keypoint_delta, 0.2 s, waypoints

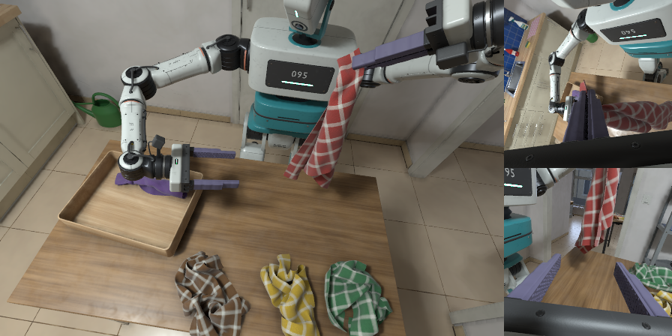R -20 581 424, 98 17 13, 13 0 -99, 91. L 225 262 454, -66 62 42, 75 59 30, 2. Base. Camera 800, 5 80 59, 100 -6 0

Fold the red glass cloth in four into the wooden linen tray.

R582530471490500503502500533 L500500500496497499503502502 B500500500
